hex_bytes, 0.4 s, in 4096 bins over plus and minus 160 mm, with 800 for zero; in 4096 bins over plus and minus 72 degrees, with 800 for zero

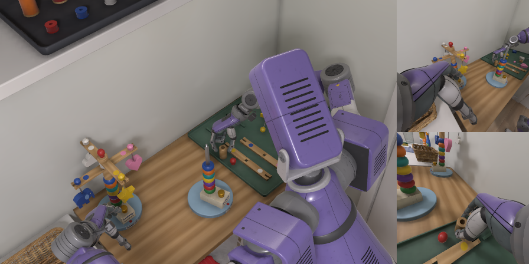R 10 1298 1144, -3 94 -34, -100 0 8, 19, tips 15 24 124, 15 71 125, 7 44 75, -10 40 66. L -269 1077 684, 47 87 17, 35 0 -94, 96, tips 15 12 123, 21 -106 124, 4 -106 125, -13 -107 122. Base. Camera 1344, -4 72 69, 100 6 0

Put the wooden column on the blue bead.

800800800800800800E5D80283C8018027BD801800800800800800800800800800800800800000800800800800800800800800800800800800800800800
